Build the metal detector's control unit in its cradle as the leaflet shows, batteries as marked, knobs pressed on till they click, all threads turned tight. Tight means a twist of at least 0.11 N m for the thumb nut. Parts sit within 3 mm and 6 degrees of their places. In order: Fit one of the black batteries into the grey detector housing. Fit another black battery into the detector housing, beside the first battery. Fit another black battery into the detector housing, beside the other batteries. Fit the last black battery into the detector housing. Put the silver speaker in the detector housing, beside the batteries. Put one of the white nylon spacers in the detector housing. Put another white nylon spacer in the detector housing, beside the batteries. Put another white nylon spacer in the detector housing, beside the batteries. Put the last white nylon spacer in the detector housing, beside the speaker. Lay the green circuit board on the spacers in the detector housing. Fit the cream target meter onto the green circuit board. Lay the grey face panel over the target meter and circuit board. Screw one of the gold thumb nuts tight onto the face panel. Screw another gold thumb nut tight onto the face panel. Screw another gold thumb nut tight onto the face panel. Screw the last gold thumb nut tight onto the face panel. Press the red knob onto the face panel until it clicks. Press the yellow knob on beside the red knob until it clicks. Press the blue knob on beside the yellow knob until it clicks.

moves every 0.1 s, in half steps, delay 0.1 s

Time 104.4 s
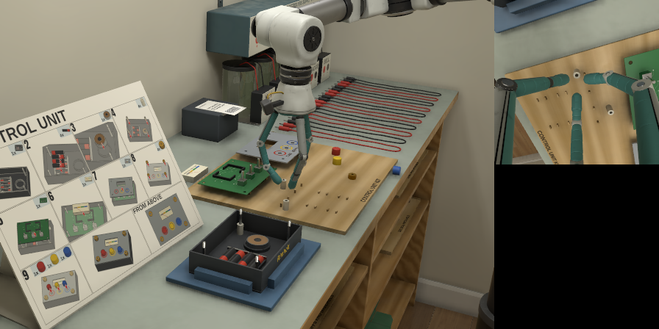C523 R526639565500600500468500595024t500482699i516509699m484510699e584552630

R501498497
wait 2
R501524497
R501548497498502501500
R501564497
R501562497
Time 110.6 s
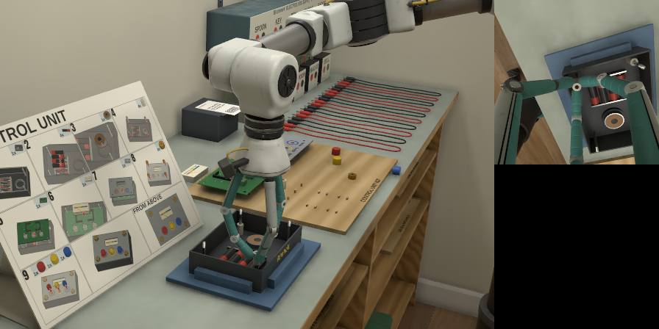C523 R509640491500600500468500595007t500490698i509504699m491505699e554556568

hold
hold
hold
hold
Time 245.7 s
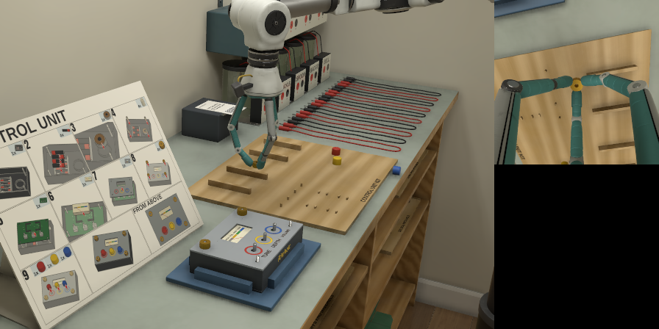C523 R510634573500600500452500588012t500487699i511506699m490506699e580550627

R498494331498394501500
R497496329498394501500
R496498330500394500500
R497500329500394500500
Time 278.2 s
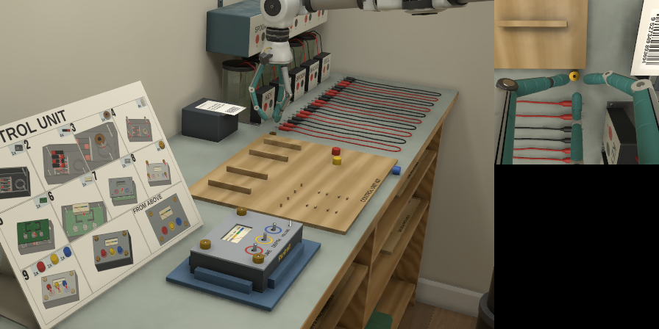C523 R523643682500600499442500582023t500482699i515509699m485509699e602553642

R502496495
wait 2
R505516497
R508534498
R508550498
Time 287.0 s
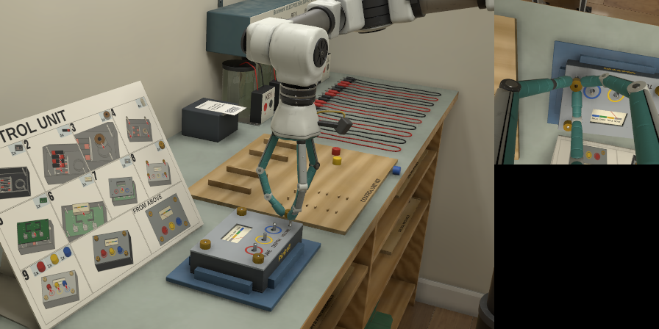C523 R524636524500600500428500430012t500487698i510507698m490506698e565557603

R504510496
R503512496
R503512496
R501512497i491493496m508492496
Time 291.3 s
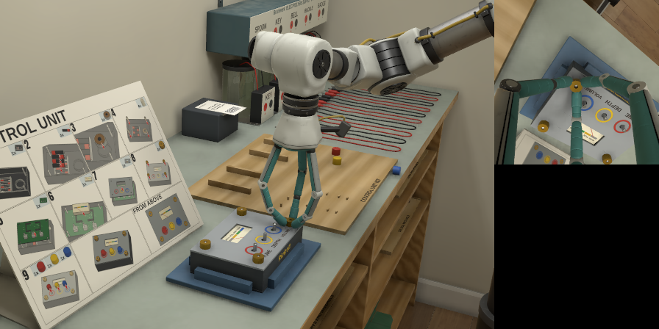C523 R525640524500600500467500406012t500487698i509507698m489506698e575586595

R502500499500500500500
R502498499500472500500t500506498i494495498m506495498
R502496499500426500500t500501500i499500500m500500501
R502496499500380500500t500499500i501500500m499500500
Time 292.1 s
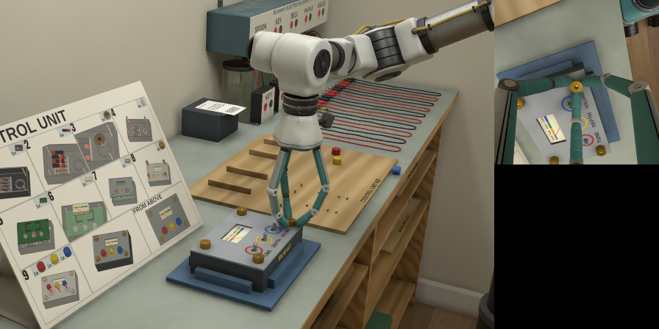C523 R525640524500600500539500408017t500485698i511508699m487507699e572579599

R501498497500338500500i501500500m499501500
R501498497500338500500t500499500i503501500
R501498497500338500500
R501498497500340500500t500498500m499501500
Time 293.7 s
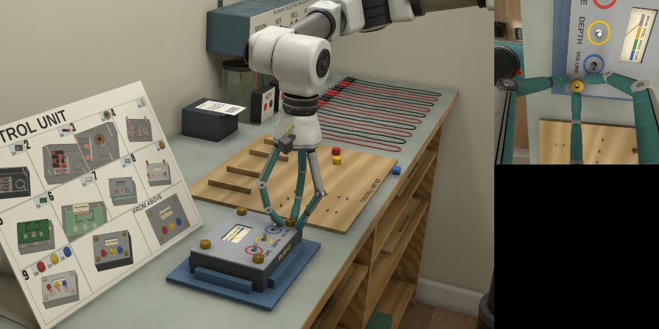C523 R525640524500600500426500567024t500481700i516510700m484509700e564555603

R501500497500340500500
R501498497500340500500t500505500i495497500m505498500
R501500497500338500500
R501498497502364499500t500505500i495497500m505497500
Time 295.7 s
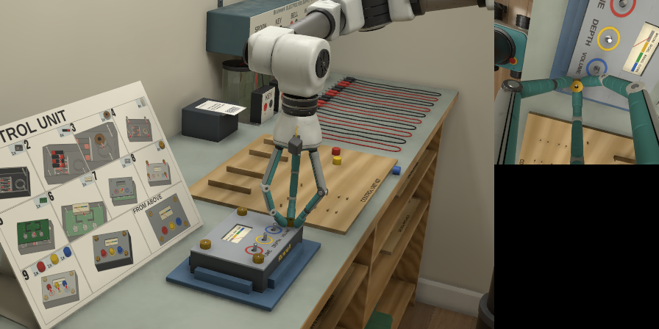C523 R525641524500600500427500569011t500488699i510507699m490507699e564556603

R501498497500660500500
R501498497500660500500
R501498497500662500500e510534497
R503498496500662500500
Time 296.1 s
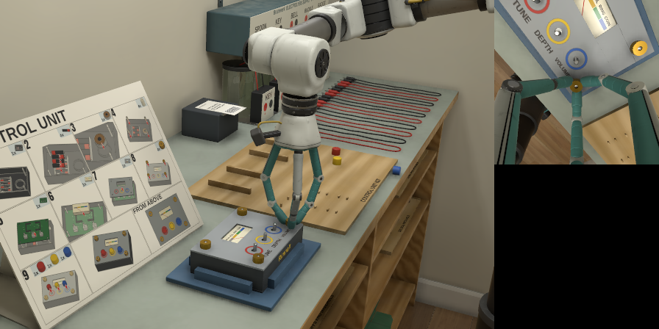C523 R525641524500600500508500600011t500488699i510506699m490506699e566560603

R501498497500662500500
R501498497502662499500
R500498496502662499500
R500498496502662499500m517483491e513542491
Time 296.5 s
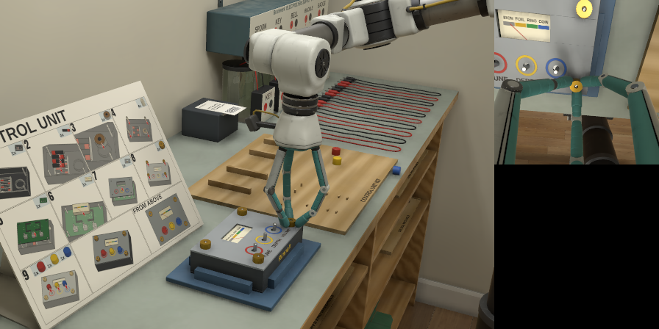C523 R525641524500600500583500556011t500488699i510506699m490506699e567565603

R500498496501660502500
R501498497501660502500
R501498497501660502500
R501498497500662500500
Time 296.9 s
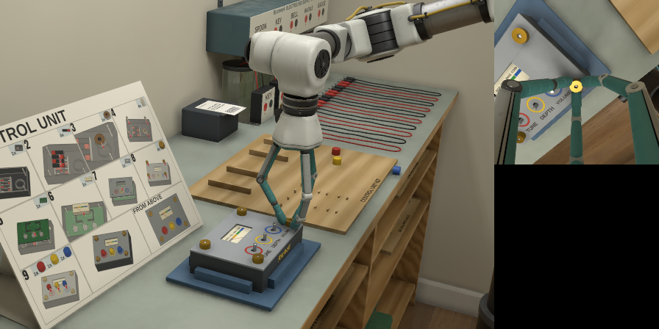C523 R525641524500600500596500471011t500487699i510506699m489506699e570572601

R501498497500662500500
R501498497500662500500
R501498497500662500500
R501498497500654500500
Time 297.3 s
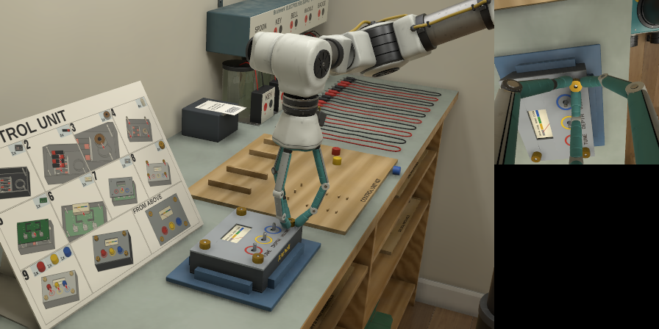C523 R525641524500600500526500404011t500487699i509506699m489505699e573581598

R501498497500612500500
Ri483487491m517484491
R502498499502526499500
hold
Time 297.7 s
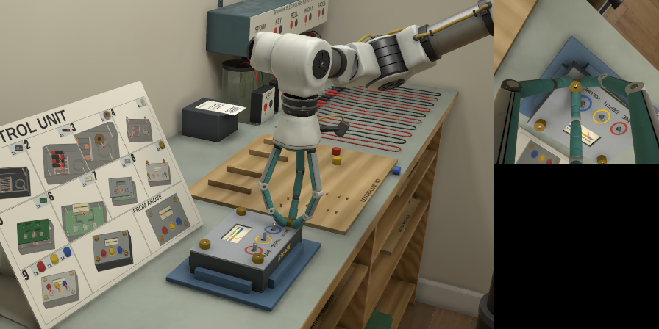C523 R525641524500600500468500405011t500487699i509506699m489505699e575585596

hold
R502498499500500500500
R502496499500472500500t500509497i491493496m509492496
R502496499500426500500t500501500i499500500m500500501
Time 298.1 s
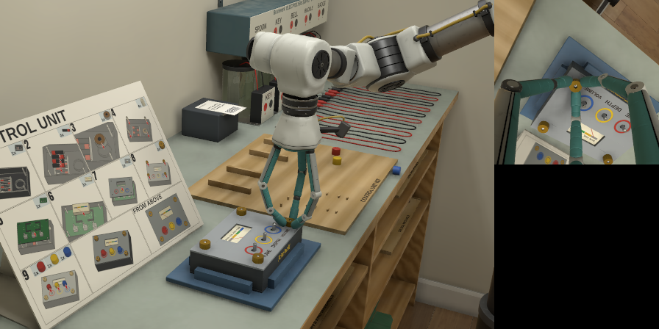C523 R525641524500600500466500406011t500487699i509506699m489505699e575585596

R502494499500380500500t500499500i501500500m499501500
R501496497500354500500t500498500i502500500e484458517
R501496497500344500500t500498499i502500499m499501499
R501498497500340500500t500498500i502501500m499501500
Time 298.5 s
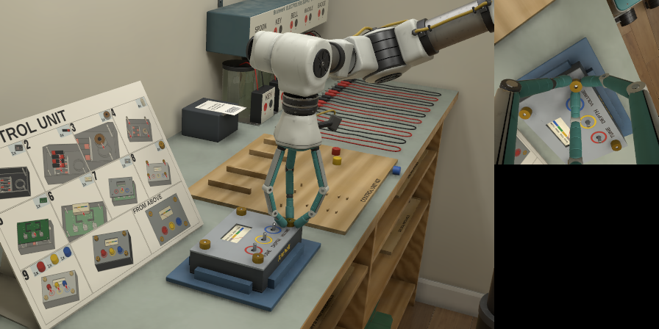C523 R525640524500600500528500404016t500485699i511508699m486506700e572578599

R501498497500340500500t500497500i503501500m498502500
R501500497500340500500t500499500m498502500
R501498497500340500500t500499500i503501500
R501498497500338500500m499501500
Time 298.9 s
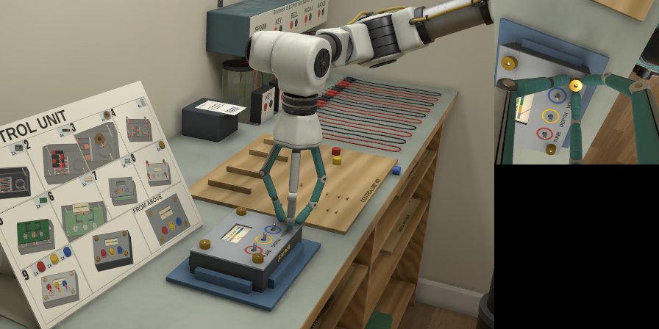C523 R525640524500600500587500452021t500482699i514509699m484508699e570573601

R502498499500338500500m500501500
R501498497500338500500t500499500i501500500m500501500
R501498497500340500500
R501498497500340500500
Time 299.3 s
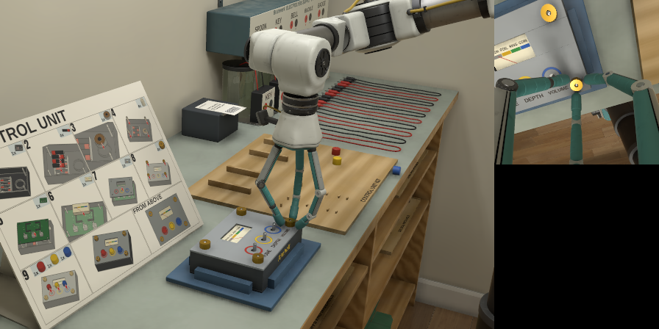C523 R525640524500600500592500538024t500482699i516509699m484509699e568566602

R501500497500340500500
R501498497500338500500e493476504
R501500497500338500500
R501498497500338500500
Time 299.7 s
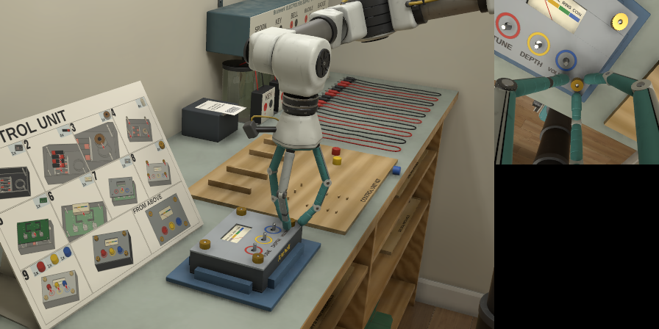C523 R525640524500600500529500596024t500481699i516509699m484509699e566561603

R501498497500340500500
R501498497500340500500
R501498497500340500500
R501500497500338500500
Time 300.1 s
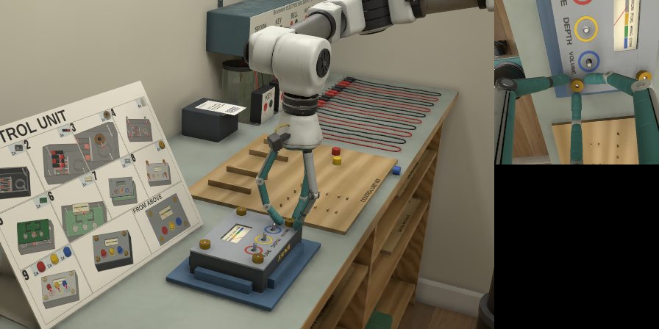C523 R525640524500600500443500582024t500481699i516509699m484509699e565557603

R501498497500338500500
R501500497502338499500
R501498497502338499500t500504500i496498500m504498500
R501498497500340500500
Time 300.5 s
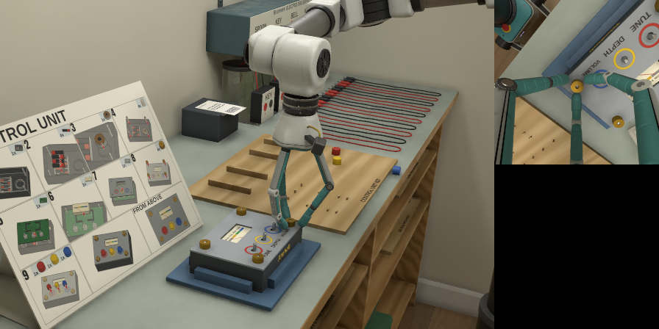C523 R525640524500600500400500496024t500481699i516509699m484509699e563551603

R502498499500366500500i496498500m504498500
R501498497500414500500t500504500i496498500m501500500
Ri496498500m499500500
Rt500499501i500499500m501499500
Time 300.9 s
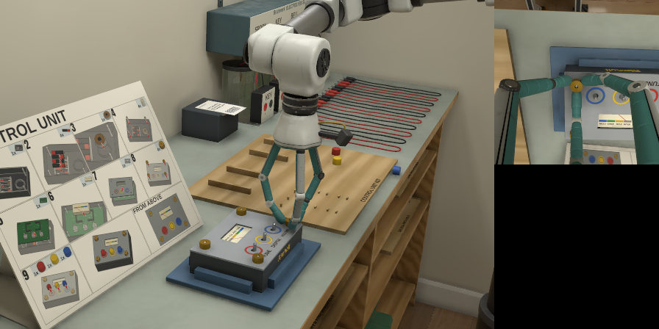C523 R525640524500600500425500434015t500486699i511507700m487507700e563549603

R501498497500496500500t500504498i494496497m508495497
Rt500510496i488492494m515492494
Rt500511495i486492494m515492494
R501498497500508500500t500510497
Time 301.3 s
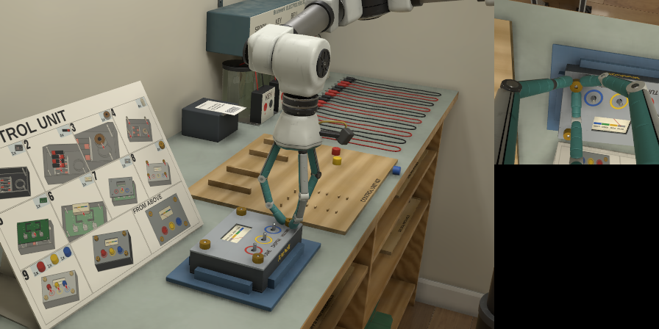C523 R525640524500600500427500431012t500487699i510506699m488506699e563549603

R501498497500550500500
R501498497500598500500
R501498497500634500500
R501498497500652500500i486494495m513490495
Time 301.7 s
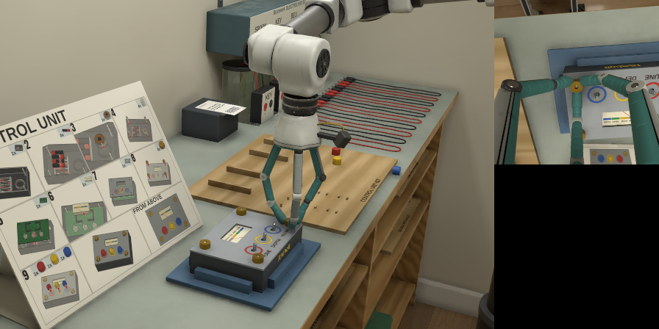C523 R525640524500600500410500457012t500488698i510505699m489507699e563550603

R501498497500658500500e508528503
R502498499500660500500t500510496i485494494m513489494
R502498499500662500500t500512496i483493493m516488493
R502498499500662500500t500513495i480491492m518486492
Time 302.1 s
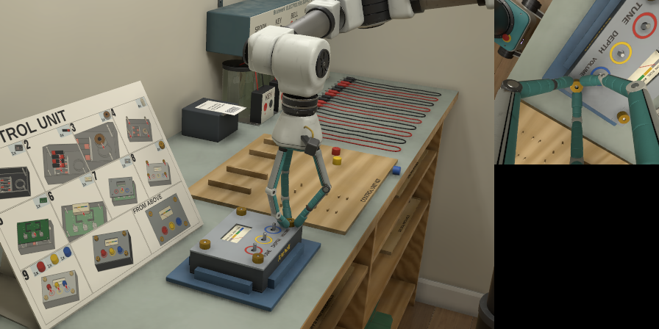C523 R525640524500600500409500541012t500488698i510505699m489507699e564554603

R504498498500662500500
R504498498500660500500i479491491m518486491
R504498498500660500500
R504498498500662500500
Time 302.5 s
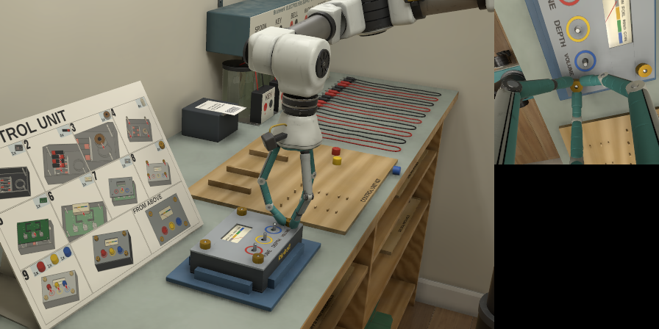C523 R525641524500600500475500597011t500488698i510505699m489507699e565558603

R504498498500662500500
R503496496500662500500
R503496496500660500500t500514495i479493492m517486492
R503496496500660500500
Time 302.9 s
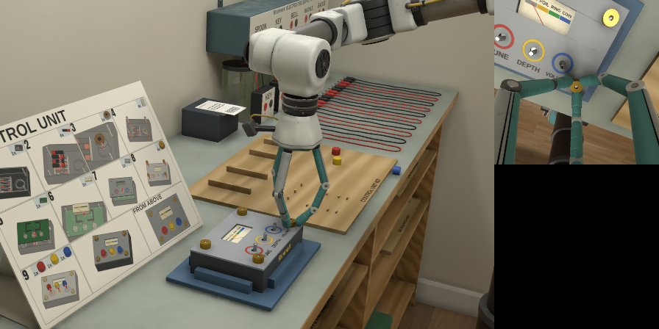C523 R525641524500600500560500580011t500488698i510505699m489506699e566562603

R503498496500662500500
R503496496500662500500e513542491
R502496495500662500500
R502498495500660500500
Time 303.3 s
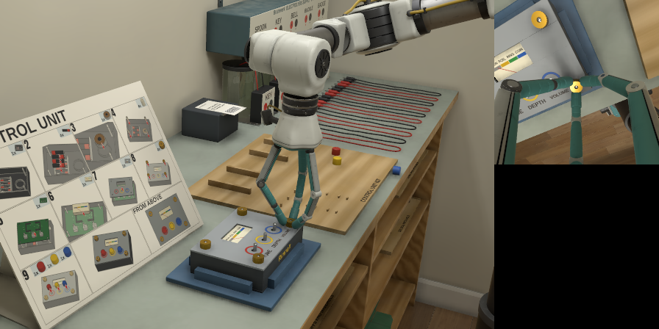C523 R525641525500600500600500504011t500488698i510505699m488506699e568568602

R500496496500660500500
R500496496500662500500
R500496496500662500500
R500496496500662500500
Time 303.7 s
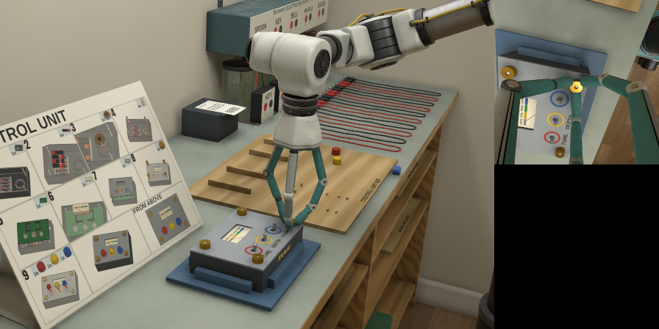C523 R525641524500600500565500424011t500488698i509506699m488506699e571575600

R501498497500660500500
R501498497502652499500t500509497i487496495m513490494
R501498497502612499500
Ri487495495
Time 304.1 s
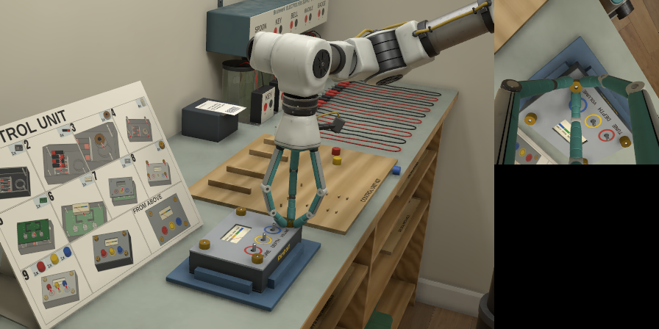C523 R525641524500600500485500401012t500488698i509506699m487506699e574582598

hold
R502498499501508502500
hold
hold
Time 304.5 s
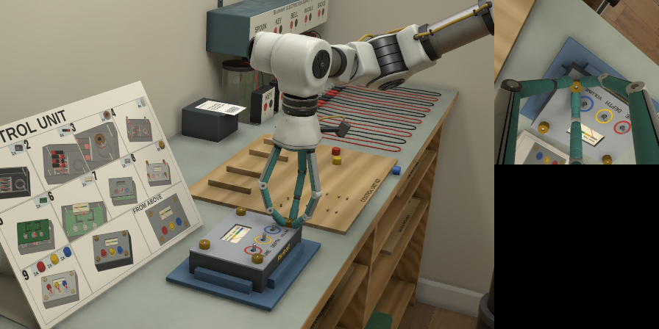C523 R525641524500600500467500406012t500488698i509506699m487506699e574584596

hold
R501496497500452500500t500504499i494497498m507495498
R501494497500404500500t500499500i500500501m501500500e487474511
R499494498502366499500i501500500m500501500
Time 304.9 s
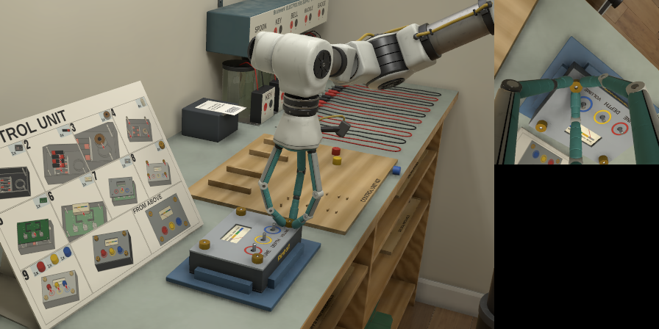C523 R525640524499600500478500402013t500487699i509507699m486505700e574584597

R499496498502350499500t500499500i502500500m499502500
R501498497502346499500t500499499i502500499m499502499
R503498496500344500500t500498499i502501499m498501499
R503498496499344498500t500498500m498501500
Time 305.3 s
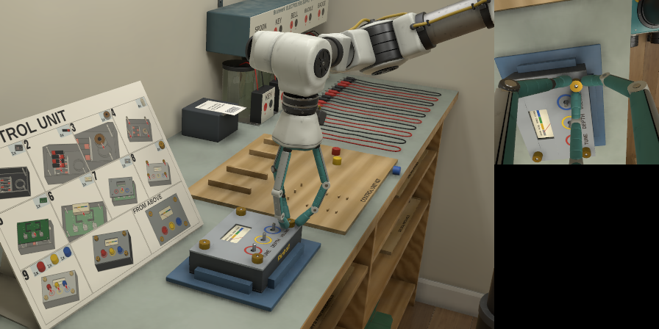C523 R525640524500600501556501417017t500485698i512507699m485507699e571577599

R501498497500344500500
R501498497500344500500i502501500
R501500497500344500500m500501500
R501498497500344500500t500499501i502501501
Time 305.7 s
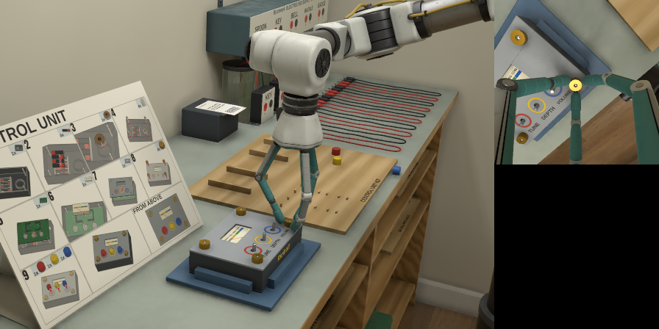C523 R525640524500600500599500489022t500483698i514509699m484508699e569570601

R502500499500344500500i502500501
R502498499500344500500
R501498497500344500500t500499500
R501498497500344500500
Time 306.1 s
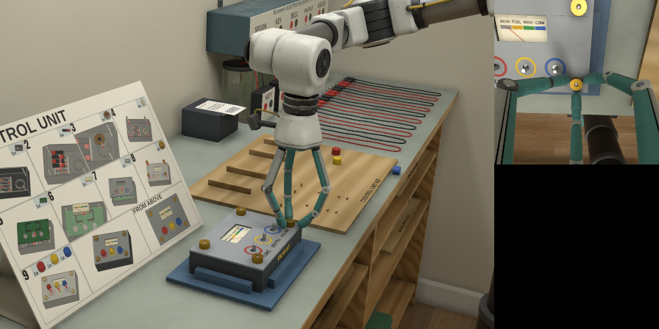C523 R525640524500600500573500568024t500482699i516509700m484509699e567564602

R501500497500344500500
R501498497500344500500e495478503
R501498497500342500500
R501498497500342500500
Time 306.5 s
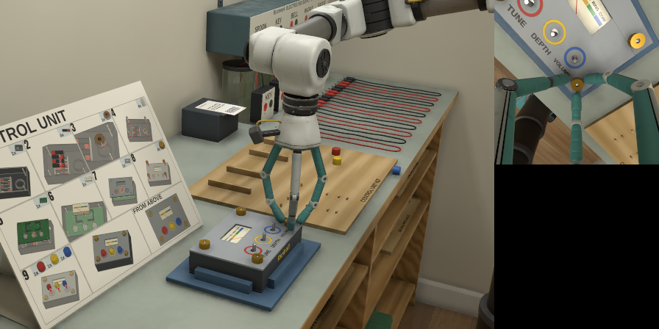C523 R525640524500600500495500600024t500481699i516509700m484509699e565559603

R499498498500344500500
R501498497500344500500
R502500499500344500500
R501498497500344500500
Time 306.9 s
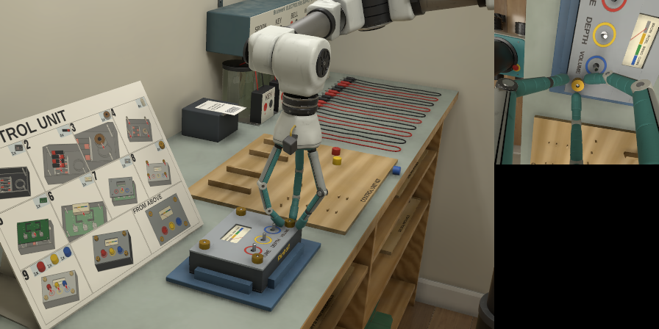C523 R525640524500600500420500561024t500481699i516509700m484509699e564555603

R501500497502344499500t500502500i497499500m502499500
R501498497500344500500t500504500i496497500m504498500
R501498497500358500500t500504500i496497500m504498500
R503500496500440500500t500504500i496497500m504498500
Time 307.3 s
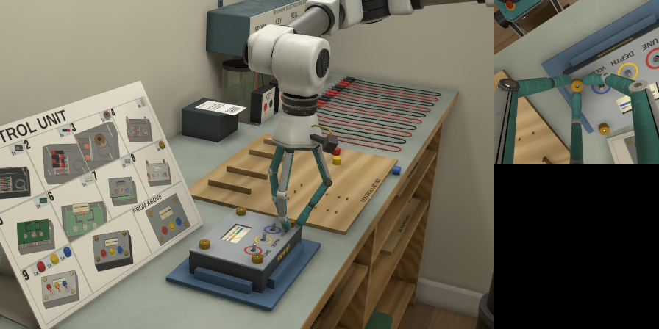C523 R525640524500600500402500479018t500484699i513508700m486508699e563551603

R501498497500532500500t500504500i499500500m500501500
R501500497500606500500t500504500m500501500
R501500497500640500500t500505500
R501500497500652500500t500503499i493497498m506495498
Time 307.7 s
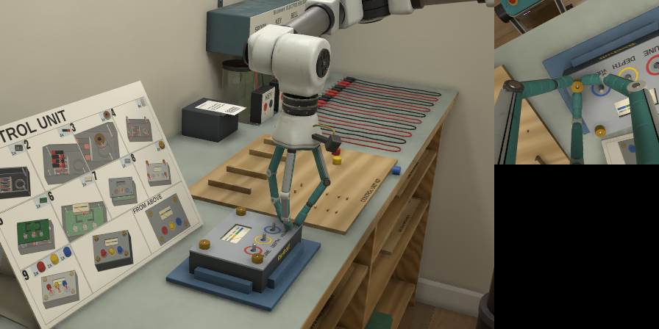C523 R525640524500600500400500492016t500488700i513507700m486509700e563551603

R501500497500654500500t500509496i485492494m513491495e507528501
R499500498502656499500t500515493i477488490m520488491
R500498500502656499500i476489490m520489491
R502498499500656500500t500515494i477491491
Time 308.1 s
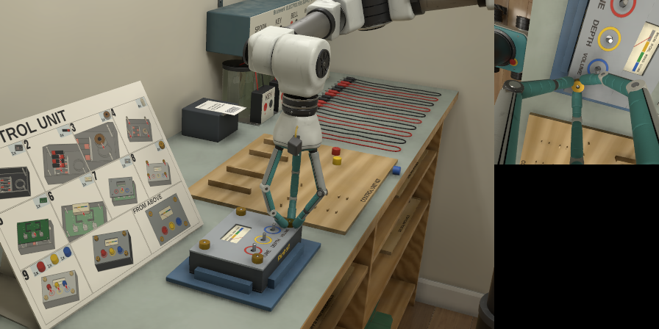C523 R525641524500600500428500570011t500490698i512504699m490508699e564555603

R502498499501656502500i476494491m517486492
R502498499501656502500i476495491m516484492
R502498499500656500500i475496491
R503498501500656500500
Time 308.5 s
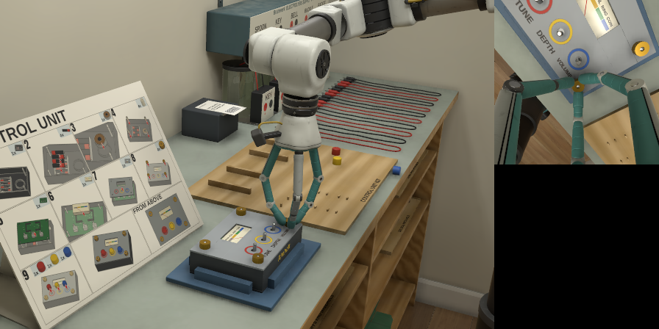C523 R525641524500600500506500600011t500490698i512503699m490508699e565559603

R504498500500656500500
R504498500502656499500e512538496
R504498498500648500500i476497492
R504498498500608500500
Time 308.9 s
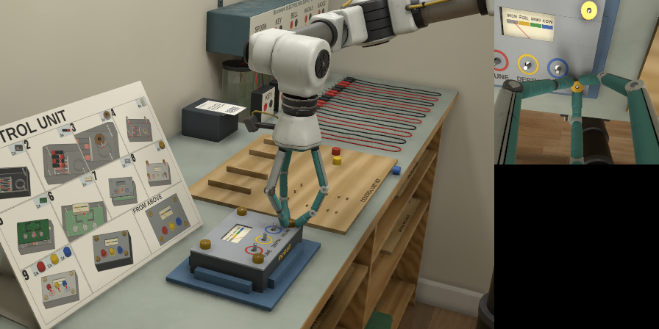C523 R525641524500600500580500560011t500489698i511503699m489507699e567563603

R504498498500562500500
hold
hold
Ri476498491m518484491
